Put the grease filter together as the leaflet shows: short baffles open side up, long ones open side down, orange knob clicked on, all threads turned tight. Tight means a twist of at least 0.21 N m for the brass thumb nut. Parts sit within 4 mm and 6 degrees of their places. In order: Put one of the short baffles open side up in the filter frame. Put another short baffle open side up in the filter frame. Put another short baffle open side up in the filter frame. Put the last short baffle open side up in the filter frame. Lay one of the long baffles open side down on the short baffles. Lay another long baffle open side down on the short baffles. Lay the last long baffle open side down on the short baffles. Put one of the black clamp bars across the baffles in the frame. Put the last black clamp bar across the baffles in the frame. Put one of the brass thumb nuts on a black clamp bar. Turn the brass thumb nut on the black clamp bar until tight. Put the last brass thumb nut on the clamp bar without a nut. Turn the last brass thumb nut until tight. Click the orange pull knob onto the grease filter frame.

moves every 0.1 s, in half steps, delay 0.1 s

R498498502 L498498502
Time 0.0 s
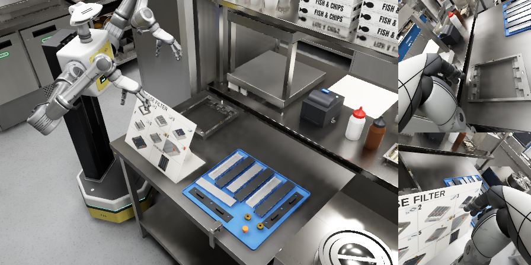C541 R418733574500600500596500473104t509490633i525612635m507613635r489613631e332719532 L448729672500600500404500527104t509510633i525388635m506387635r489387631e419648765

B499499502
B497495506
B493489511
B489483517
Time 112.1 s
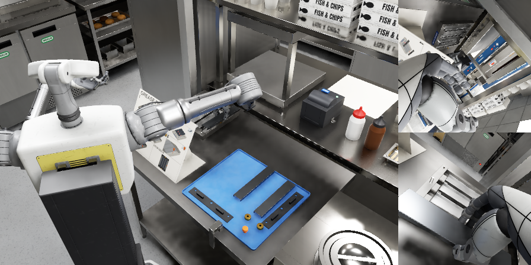C541 R515787618499600499433500574037t514524634i526577635m507577635r489547560e534690529 L372717621577437511439422487050t513483634i526416635m507416635r489456571e304747524

R432496584502498498500t501517496
R425494581502496498500t501517496
R422496576502496500500t501517496
R429502568502496500500t501517496
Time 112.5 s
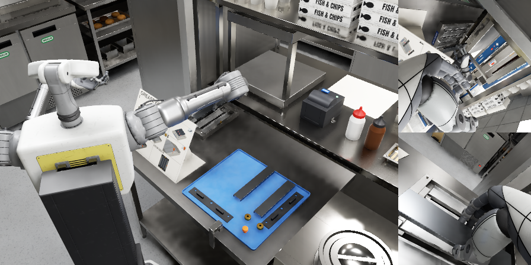C541 R500787638500600499432500573037t514524634i526577635m507577635r489547560e523696545 L372716621577437511439422487050t513483634i526416635m507416635r489456571e304747524

R439510560502496500500t501517496
R458522546502496500500t501517496
R476528530t501517496
R490520512t501517496
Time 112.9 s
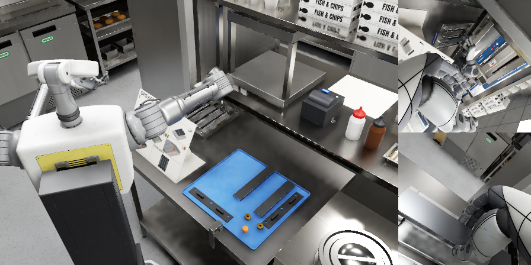C541 R487790652500600499430500571037t514524634i526577635m507577635r489547560e509705557 L372716621577437511439422487050t513483634i526416635m507416635r489456571e304747524

Rt501517496
Rt501517496
Rt501517496
Rt501517496
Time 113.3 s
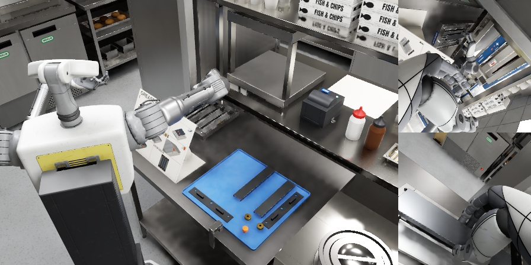C541 R486793654500600500429500571037t514524634i526577635m507577635r489547560e505708558 L372716621577437511439422487050t513483634i526416635m507416635r489456571e304747524

Rt501517496
R497496495t501517496
Rt501517496
Rt501517496
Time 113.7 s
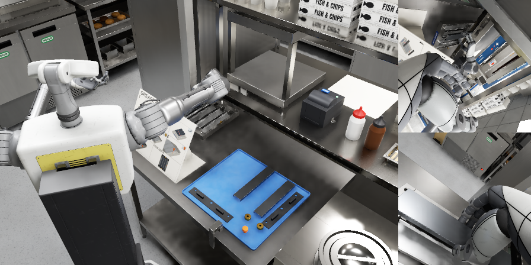C541 R486793654500600500429500571037t514524634i526577635m507577635r489547560e505708558 L372717621577437511439422487050t513483634i526416635m507416635r489456571e304747524

Rt501517496
Rt501517496
Rt501517496
R499502494498498500500t501517496
R497512495496496499500t500517496
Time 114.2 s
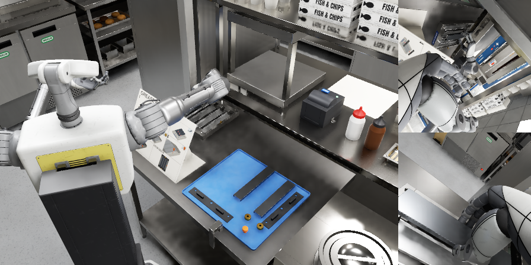C541 R486793653500600500429500571037t514524634i526577635m507577635r489547560e506708558 L372716621577437511439422487050t513483634i526416635m507416635r489456571e304747524

R497518495496498499500t500517496
R495520495t500517496
R497520495t500517496
R497516495t500517496
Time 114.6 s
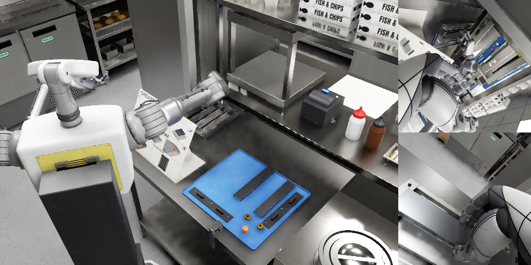C541 R486798653500600497428502570037t514524634i526577635m507577635r489547560e502712560 L372716621577437511439422487050t513483634i526416635m507416635r489456571e304747524

R499514494t500517496
R497514495t500517496
R499514494t500517496
R497514495t500517496
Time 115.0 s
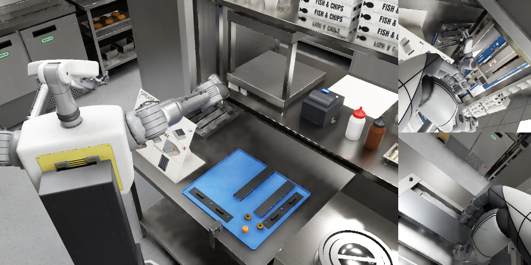C541 R486802653500600497428502570037t514524634i526577635m507577635r489547560e499717560 L372716621577437511439422487050t513483634i526416635m507416635r489456571e304747524

R497510495t500517496
Rt500517496
Rt500517496
Rt500517496
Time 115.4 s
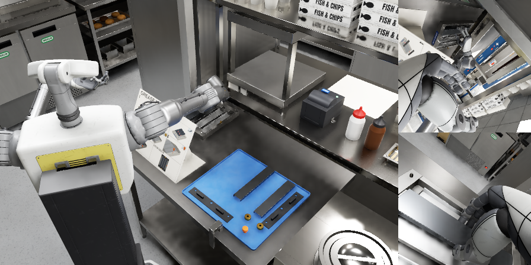C541 R486805653500600498428502570037t514524634i525577635m507577635r489547560e497720560 L372716621577437511439422487050t513483634i526416635m507416635r489456571e304747524

Rt500517496
Rt500517496
Rt500517496
R498494492t500517496
Rt500517496
Rt500517496
Rt500517496
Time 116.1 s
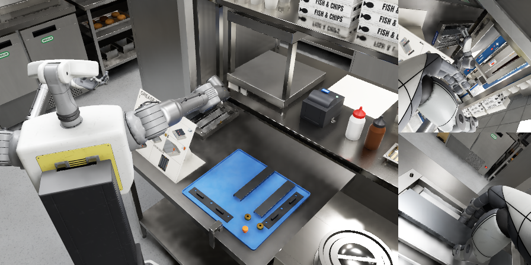C541 R486804653500600498429502570037t514524634i525577635m507577635r489547560e497720560 L372716621577437511439422487050t513483634i526416635m507416635r489456571e304747524

Rt500517496
Rt500513498i499493499m500494499
R496494493t500504500i500498500m500498500
Rt500499500i500501500m500501500
hold
R498488492i500501500
R499464488t500499500i500501500m500501500
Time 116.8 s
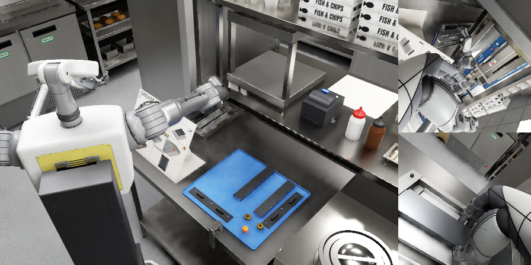C541 R486804653500600498429502570041t514522634i525579636m507579635r489547560e498719560 L372716621577437511439422487050t513483634i526416635m507416635r489456571e304747524

R506438480t500497500i500503500m500503500
R522428459t499496500i500504500m500504500r500499502
R537434433i500503500r500497506
R548452416r500497507
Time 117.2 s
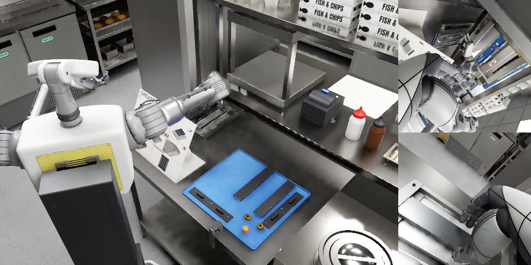C541 R488794649501600498429502570046t514520634i526582636m507582635r489547560e509706556 L372717621577437511439422487050t513483634i526416635m507416635r489456571e304747524

R554472409r500498507
R556486406r500499505
R556492405
R557496404500500500500r500500502
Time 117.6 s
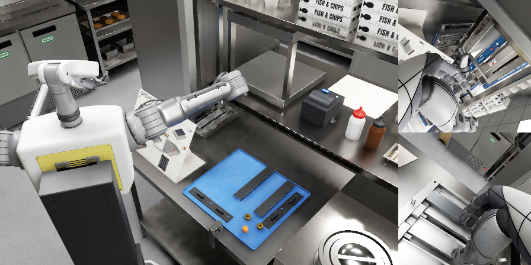C541 R500787631500600498429502570049t513518634i526583636m507583635r489543569e526694541 L372716621577437511439422487050t513483634i526416635m507416635r489456571e304747524

R557498402
R555498403
R553498403
R551498401
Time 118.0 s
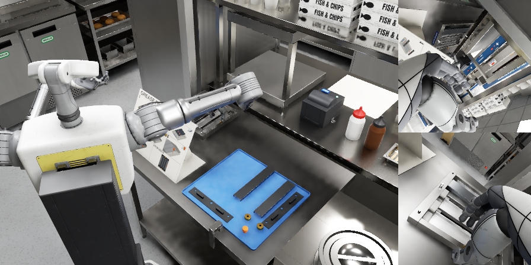C541 R512787610501600499429501570049t513518634i526583636m507583635r489543571e537687524 L372716621577437511439422487050t513483634i526416635m507416635r489456571e304747524

R551498401
R548498400500502500500
R544498399
R544498397
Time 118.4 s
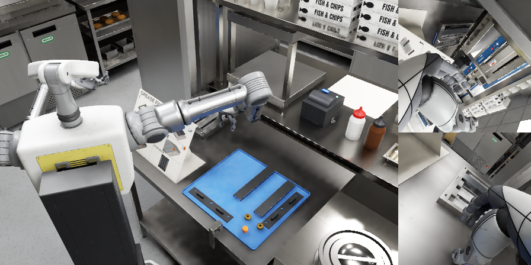C541 R523787589501600499429501570049t513518634i526583636m507583635r489543571e542678510 L372716621577437511439422487050t513483634i526416635m507416635r489456571e304747524

R542498397
R538496398
R537498396
R537498396
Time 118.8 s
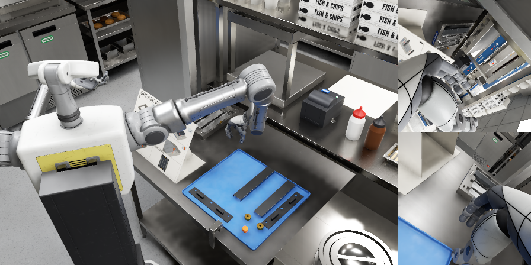C541 R533787567500600499429501571049t513518634i526583636m507583635r489543571e542666502 L372716621577437511439422487050t513483634i526416635m507416635r489456571e304747524

R537498394
R535498395e494478483
R533498395
R533500397
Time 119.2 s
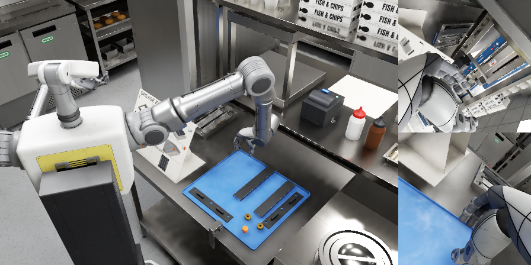C541 R541787545501600499429501571049t513518634i526583636m507583635r489543571e540658499 L372716621577437511439422487050t513483634i526416635m507416635r489456571e304747524

R535504396498500500500
R530516408
R525528423500500500500
R518538447
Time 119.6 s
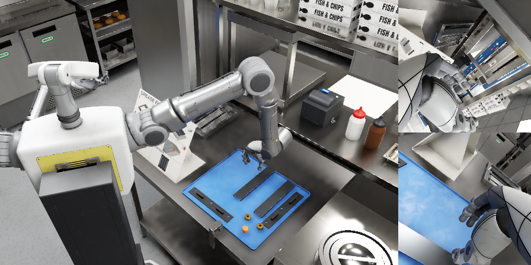C541 R548788524500600499430501571049t513518634i526583636m507583635r489543571e540657497 L372716621577437511439422487050t513483634i526416635m507416635r489456571e304747524

R510538469
R503524487
hold
hold
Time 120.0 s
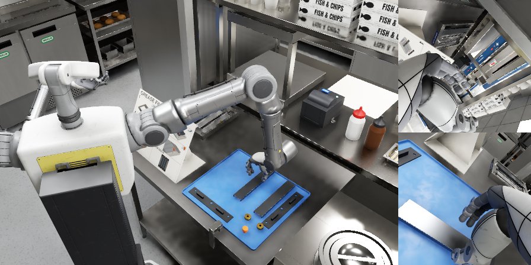C541 R552796516500600499429500571049t513518634i526583636m507583635r489543571e542664498 L372716621577438511439422487050t513483634i526416635m507416635r489456571e304747524

hold
hold
hold
hold
R500500502
